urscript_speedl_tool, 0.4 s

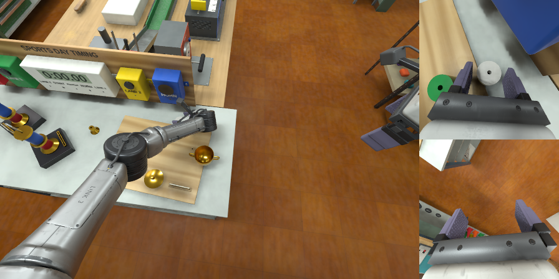R 357 331 184, -5 100 7, 74 -1 68, 94. L -126 732 434, -67 63 40, 64 21 74, 60. Base. Camera 1625, 0 91 42, 100 0 0

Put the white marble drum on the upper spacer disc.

speedl(in_tool([0.000, 0.000, 0.000, 0.00, 0.00, 0.00]), a=5) # right
rq_move(0) # right
speedl(in_tool([0.007, 0.002, 0.019, 0.00, 0.00, 0.00]), a=5) # left
rq_move(92) # left
set_base([0.000, 0.000, 0.000])
